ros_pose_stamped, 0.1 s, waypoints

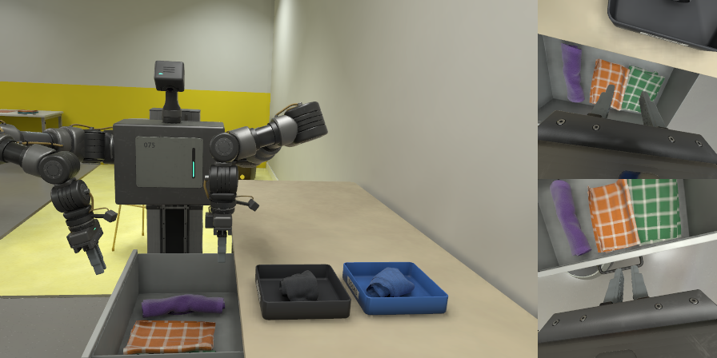R 434 -156 876, 0 31 -95, 100 0 0, 15. L 464 167 926, 0 0 -100, 100 -1 0, 44. Base. Camera 1567 133 1385, -97 13 -22, 13 99 5
right_pose: {position: {x: 0.4339, y: -0.1558, z: 0.8764}, orientation: {x: -0.699, y: -0.698, z: -0.111, w: 0.108}}
right_gripper: {position: 0.0147}
left_pose: {position: {x: 0.4640, y: 0.1666, z: 0.9258}, orientation: {x: 0.710, y: 0.705, z: 0.001, w: 0.000}}
left_gripper: {position: 0.0441}
base: {forward: 0.0000, left: 0.0000, turn_left: 0.000}

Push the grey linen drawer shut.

right_pose: {position: {x: 0.4196, y: -0.1868, z: 0.8534}, orientation: {x: -0.686, y: -0.685, z: -0.173, w: 0.174}}
right_gripper: {position: 0.0000}
left_pose: {position: {x: 0.4619, y: 0.1953, z: 0.9411}, orientation: {x: 0.707, y: 0.707, z: -0.003, w: -0.003}}
base: {forward: -0.0003, left: 0.0000, turn_left: 0.000}
